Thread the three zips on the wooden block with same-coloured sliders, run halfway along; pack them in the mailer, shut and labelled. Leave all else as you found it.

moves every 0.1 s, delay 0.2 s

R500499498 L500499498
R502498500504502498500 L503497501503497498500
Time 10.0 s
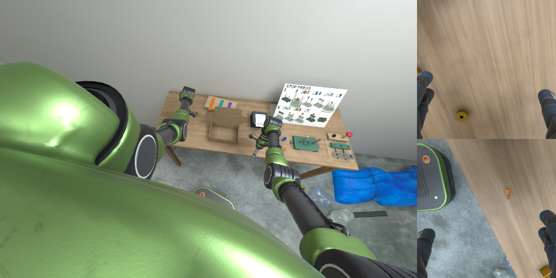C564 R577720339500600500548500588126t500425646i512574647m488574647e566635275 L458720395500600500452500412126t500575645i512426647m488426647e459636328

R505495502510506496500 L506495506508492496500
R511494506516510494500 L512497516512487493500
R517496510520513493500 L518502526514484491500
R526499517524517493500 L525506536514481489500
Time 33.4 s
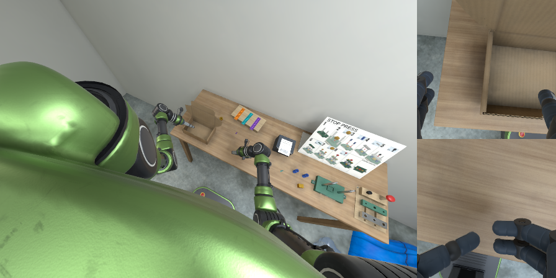C564 R555728331506598518599498483012t500485628i512514629m488514629e554653234 L452719392520591537588500453126t500575645i512426647m488426646e448651297

R535505479496494501500
R535505479496494501500i500501501
R535505479496494501500
R535505478496494500500
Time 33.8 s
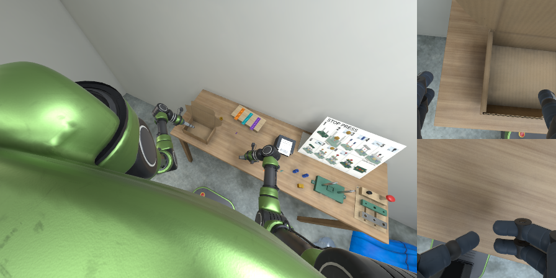C564 R566730324504599514600498490015t500483629i512516630m488515630e556653234 L452719392520591537588500453126t500575645i512426647m488426646e448651297

R535505478496494500500
R535505479496494500500
R534505479496495501500
R533506480496495501500
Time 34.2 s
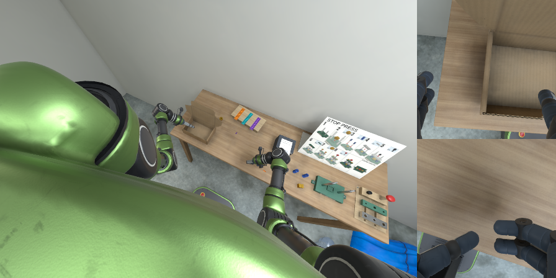C564 R578732317502599510600498498016t500483629i512516631m488515630e559653235 L452719392520591537588500453126t500575645i512426647m488426646e448651297

R530507480496494500500
R529506482496494500500
R524506484496495500500
R520507487497496500500
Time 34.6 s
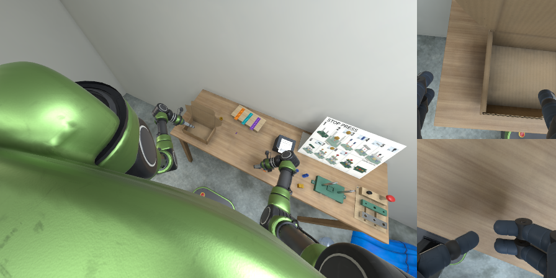C564 R589734310500600506600500504016t500483629i512516631m488515630e562652238 L452719392520591537588500453126t500575645i512426647m488426646e448651297

R515507490497496500500
R512506492498496500500
R507504495
R504502497
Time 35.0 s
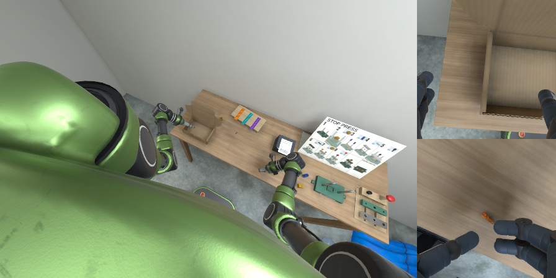C564 R596736305500600502600500510016t500483629i512516631m488515630e566651240 L452719392520591537588500453126t500575645i512426647m488426646e448651297

R501500498
hold
hold
R500507499500499500500
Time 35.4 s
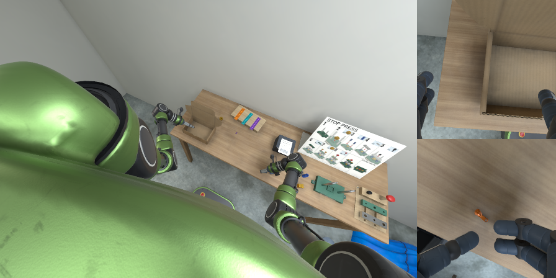C564 R598738304500600501599500512016t500483629i512516631m488515630e567651241 L452719391520591537588500453126t500575645i512426647m488426646e448651297

R500515499
R500518499
R500515499500499500500
R500511499
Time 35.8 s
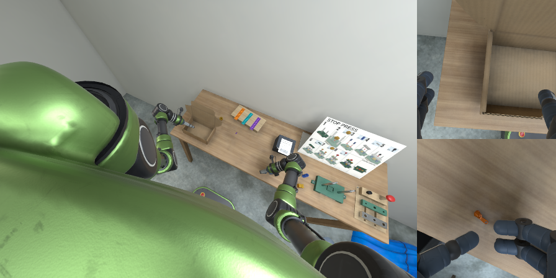C564 R598741304500600500599500513016t500483629i512516631m488515630e568650242 L452719392520591537588500453126t500575645i512426647m488426646e448651297

R500508498
hold
R500502499
hold
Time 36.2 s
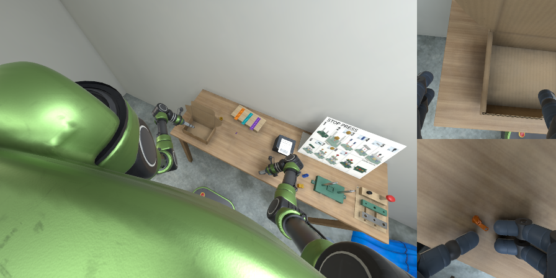C564 R598745304500600500599500514016t500483629i512516631m488515630e569649244 L452719391520591537588500453126t500575645i512426647m488426646e448651297

L500499499
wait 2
Rt500505500i500495500m500495500
R500499499
Ri500495500
Rt500505500i500495500m500495500
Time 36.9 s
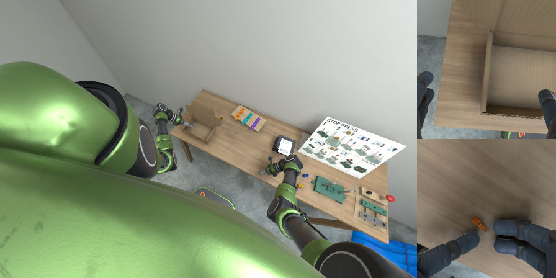C564 R598745304500600500599500514012t500485629i512515631m488514630e570649245 L452719392520591537588500453126t500575645i512426647m488426646e448651297

Rt500505500i500495500m500495500
Rt500505500i500495500
Rt500505500i500495500m500495500
Rt500501499i500498499m500499499
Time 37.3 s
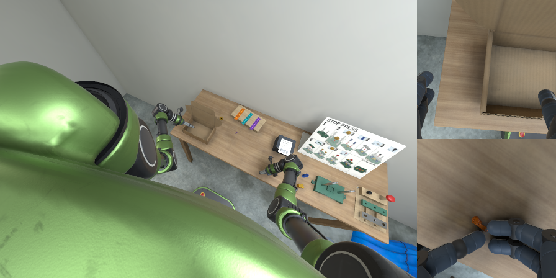C564 R598745304500600500599500514000t500491629i512509631m488508630e570649245 L452718392520591537588500453126t500575645i512426647m488426646e448651297

Rt500504497i500496498m500496498
Rt500508495i500494496m500494497
R500498499t500509494i500493496m500493497
R500494499m500494497
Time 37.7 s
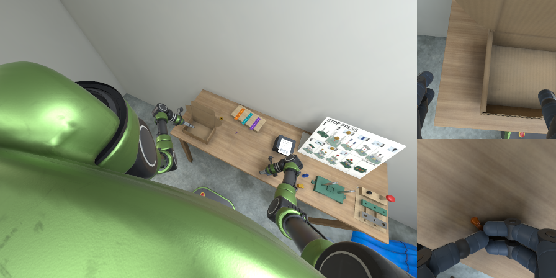C564 R598745304500600500599500514000t500494628i512506630m488505629e570649245 L452718391520591537588500453126t500575645i512426647m488426646e448651297

R500490499t500508495i500492495
R500488499i500491495
R500486499
R500483499
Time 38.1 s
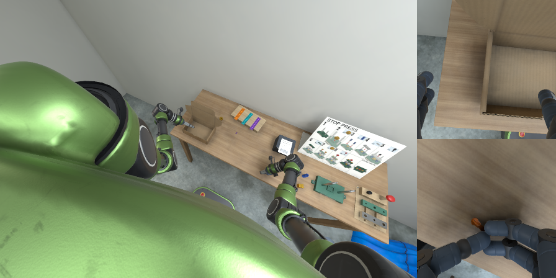C564 R598743304500600501599500514000t500495628i512507631m488502629e569650244 L452718391520591537588500453126t500575645i512426647m488426646e448651297

R500480499
R500478499
R500482499
R500488499
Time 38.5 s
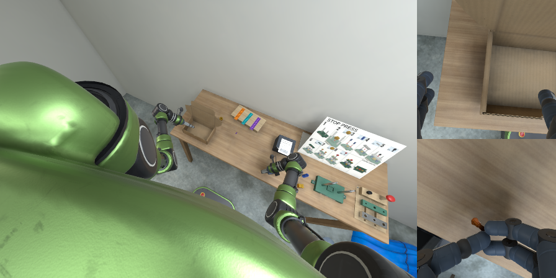C564 R598737304500600501599500514000t500495628i512507631m488502629e568650242 L452718391520591537588500453126t500575645i512426647m488426646e448651297

hold
hold
hold
hold
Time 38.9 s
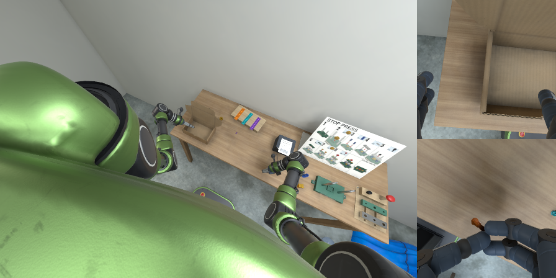C564 R598733304500600500599500514000t500495628i512507631m488502629e566651240 L452718392520591537588500453126t500575645i512426647m488426646e448651297

hold
R497497504499508499500
R494495510499515498500
R490495517499522497500
R487496523500525497500
R483497532500530496500
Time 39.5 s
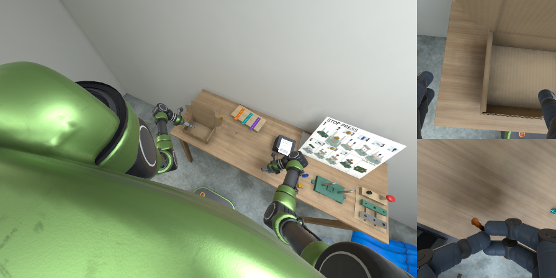C564 R597732306501600499600499504000t500495628i512507631m488502629e566651240 L452718392520591537588500453126t500575645i512426647m488426646e448651297

R480497540500534496500
R477497547500538495500
R475496552501540495500
R474495555501541495500
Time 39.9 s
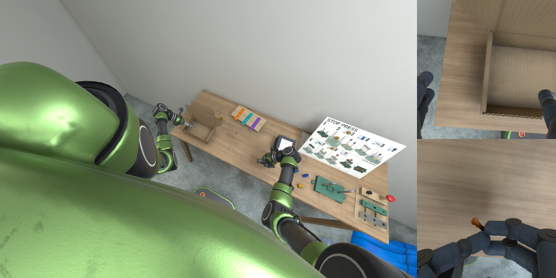C564 R592731318505600497595494469000t500495628i512507631m488502629e564651241 L452718392520591537588500453126t500575645i512426647m488426646e448651297

R474494557502541495500
R475495555502540494500
R476495552502539494500
R479496544503535495500
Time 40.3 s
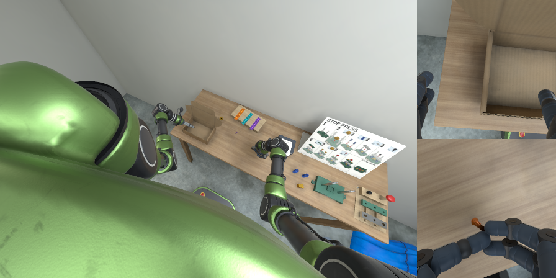C564 R583730336510599493570488429000t500496628i512507631m488502629e562650247 L452718391520591537588500453126t500575645i512426647m488426646e448651297

R482496537503531495500
R487498527502527496500
R490498520502523496500
R494498511501516498500
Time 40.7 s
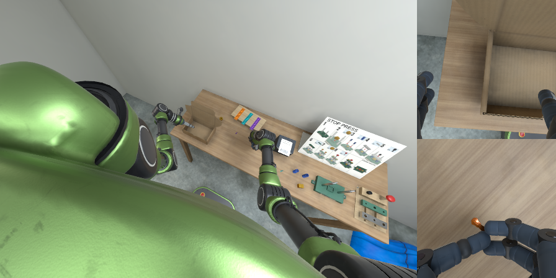C564 R577729351513599490535486407000t500496628i512507631m488502629e560646257 L452719391520591537588500453126t500575645i512426647m488426646e448651297

R497499505
hold
hold
hold
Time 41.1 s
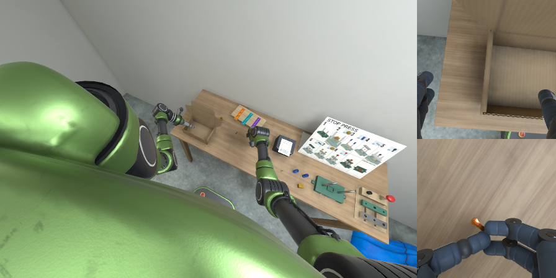C564 R575729355513598489519486403000t500496628i512507631m488502629e558644263 L452719391520591537588500453126t500575645i512426647m488426646e448651297

B500501500
B504506501
B512517502
B520529503
B526539505
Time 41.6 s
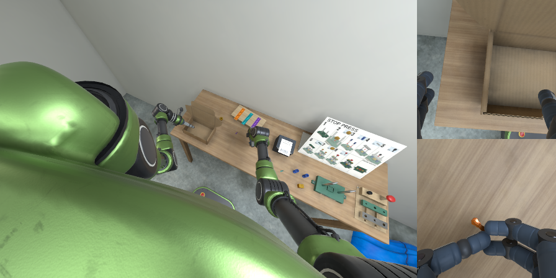C564 R574729356513599489518487403000t500496628i512507631m488502629e557644264 L452718392520590537588500453126t500575645i512426647m488426646e447651298

B531547506
B534551506
B535552506
B532548506
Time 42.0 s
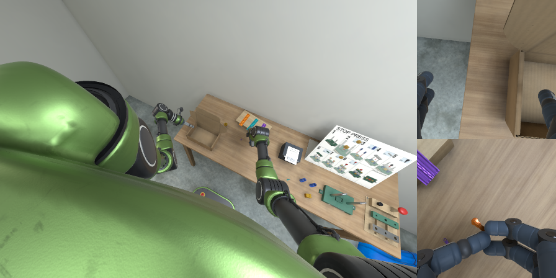C564 R574729356513599489518487403000t500496628i512507631m488502629e557644265 L452718392520591537588500453126t500575645i512426647m488426646e447651299

B528542506
B522533504
R502498496501500500500 B516523503
B507510501
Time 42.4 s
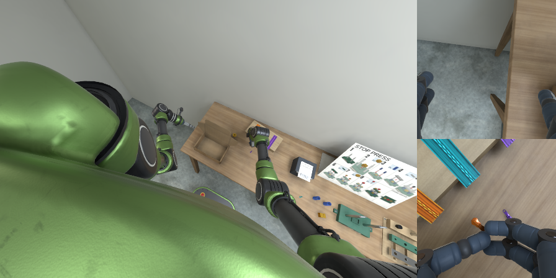C564 R575729354514598488518486403000t500496628i512507631m488502629e558644263 L453719390521591537588499453126t500575645i512426647m488426646e448651297

hold
hold
hold
R499499500
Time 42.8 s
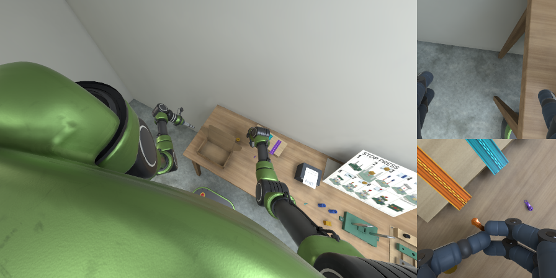C564 R576729353514598489518486403000t500496628i512507631m488502629e559644260 L453719390521591537588499452126t500575645i512426647m488426646e449651294

hold
hold
hold
hold
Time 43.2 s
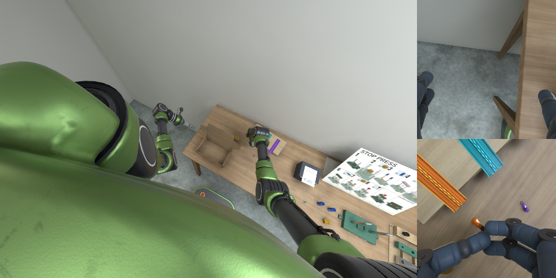C564 R574729356514598489518487403000t500496628i512507631m488502629e558644263 L452718392520591537588500453126t500575645i512426647m488426646e447651298

hold
hold
hold
hold
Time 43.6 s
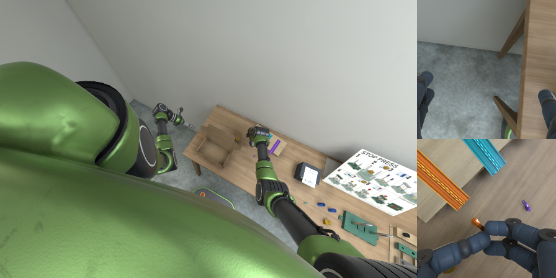C564 R575729355514598489518487403000t500496628i512507631m488502629e558644262 L452718391520591537588500453126t500575645i512426647m488426646e448651297

R500508499
R500516498
R502520499
R504516502
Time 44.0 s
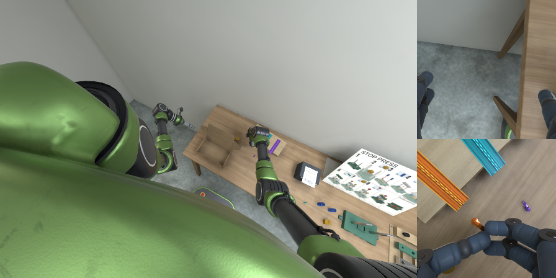C564 R575730355514598489518487403000t500496628i512507631m488502629e558644263 L452719391520591537588500453126t500575645i512426647m488426646e448651297

R504509503500500500500
hold
hold
hold
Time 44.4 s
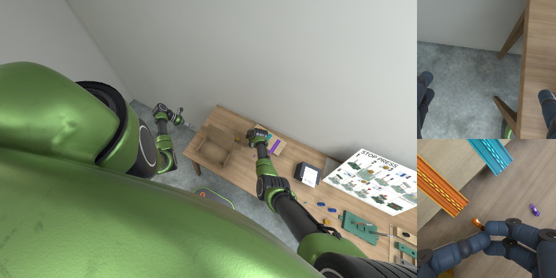C564 R575735356514598489518487403000t500496628i512507631m488502629e559642267 L452718391520591537588500453126t500575645i512426647m488426646e448651297

hold
R502501500
R503504501
R504505502
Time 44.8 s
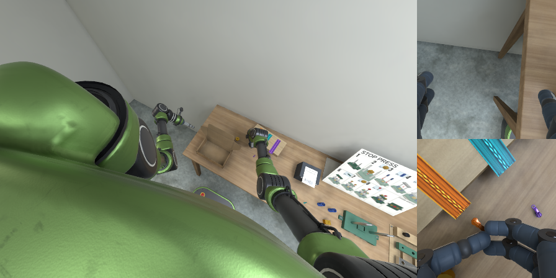C564 R576736356514598489518486403000t500496628i512507631m488502629e559641267 L452719391520591537588500453126t500575645i512426647m488426646e448651297

R504506503
R504504503
R504503503
R504501502
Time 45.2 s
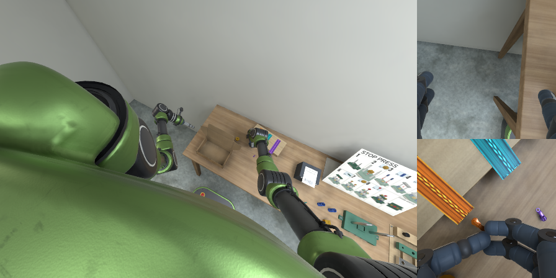C564 R577738357514598489518486403000t500496628i512507631m488502629e560639270 L452719391520591537588500453126t500575645i512426647m488426646e448651297

R503500502
hold
R502498501
hold
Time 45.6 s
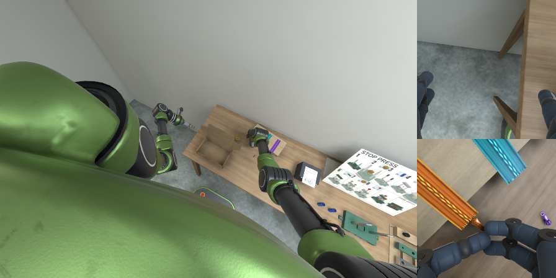C564 R578739358514598489518486403000t500496628i512507631m488502629e561637274 L452719391520591537588500453126t500575645i512426647m488426646e448651297

R502498500
hold
R502498500
R501498500
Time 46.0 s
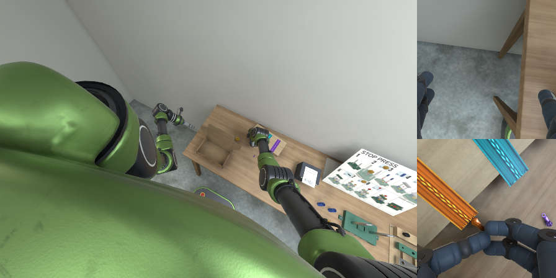C564 R578739359514598489518486403000t500496628i512507631m488502629e561636275 L452719391520591537588500453126t500575645i512426647m488426646e448651297

R501498500
R501498500
hold
R501498500
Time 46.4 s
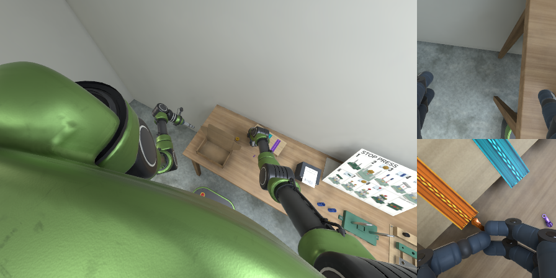C564 R579738359514598489518486403000t500496628i512507631m488502629e561636275 L452719391520591537588500453126t500575645i512426647m488426646e448651297

R501498499
R501498499
hold
R500497497
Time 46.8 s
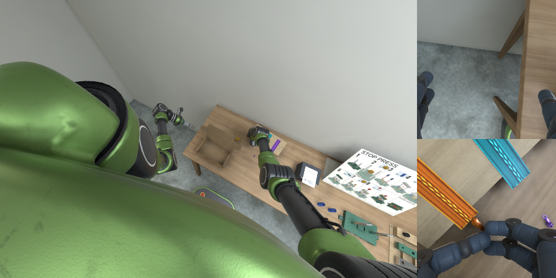C564 R579738360514598489518486403000t500496628i512507631m488502629e561635276 L452719391520591537588500453126t500575645i512426647m488426646e448651297

R498496496
R496494493
R493493490
R492492488
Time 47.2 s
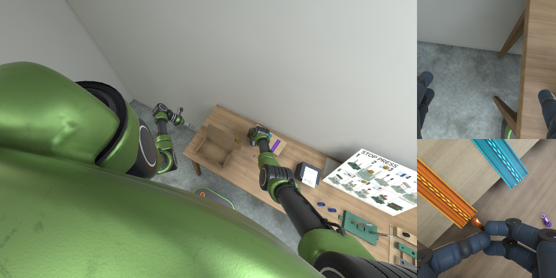C564 R579737359514598489518486403000t500496628i512507631m488502629e561636275 L452719391520591537588500453126t500575645i512426647m488426646e448651297

R491492488
R494494491
hold
hold
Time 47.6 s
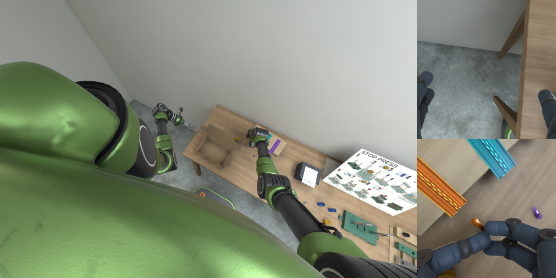C564 R576735356514598489518487403000t500496628i512507631m488502629e559641268 L452718391520591537588500453126t500575645i512426647m488426646e448651297

hold
hold
R503502502
R506506505
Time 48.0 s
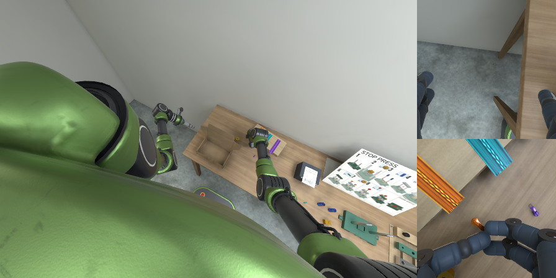C564 R575735355514598489518486403000t500496628i512507631m488502629e559642266 L452719391520591537588500453126t500575645i512426647m488426646e448651297

R508509509
R508510509
R507507508
R506504504
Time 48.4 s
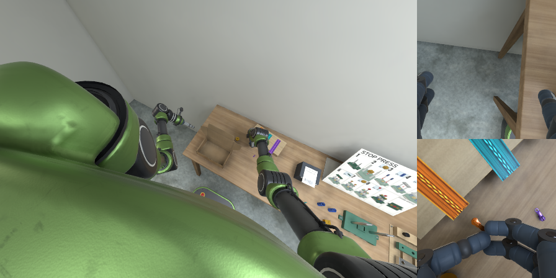C564 R577737358514598489518486403000t500496628i512507631m488502629e560639270 L452718391520591537588500453126t500575645i512426647m488426646e448651297

R504501502
R503500501
R502499501
R502499500
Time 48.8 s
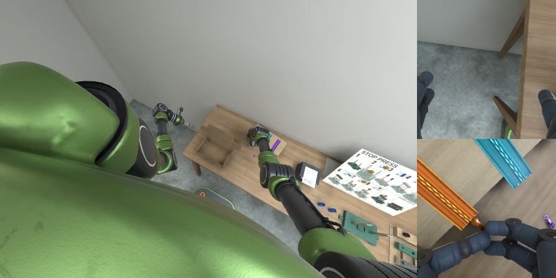C564 R579739360514598489518486403000t500496628i512507631m488502629e562635276 L452719391520591537588500453126t500575645i512426647m488426646e448651297

R502498500
R502498500
R501498500
R501498500
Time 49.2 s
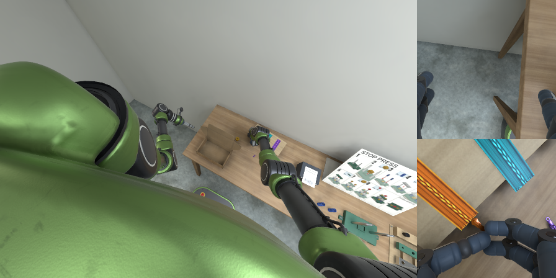C564 R579739361514598489518486403000t500496628i512507631m488502629e562633279 L452719391520591537588500453126t500575645i512426647m488426646e448651297

hold
R501497499
R501497499
R501497499
